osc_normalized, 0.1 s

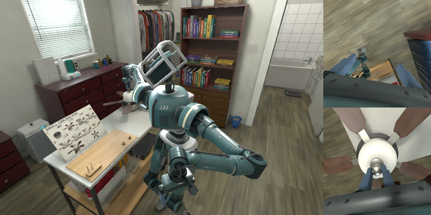R -158 -782 237, -1 0 -100, 97 23 -1, 25. L 349 370 263, 1 0 -100, 93 -36 1, 110. Base. Camera 655 650 906, -57 -66 -49, -74 67 -4

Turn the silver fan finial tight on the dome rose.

[0.000, -0.001, 0.000, 0.020, -0.005, 0.319, 0.36, 0.000, 0.000, 0.000, 0.000, 0.000, 0.000, -1.00, 0.000, 0.000, 0.000]
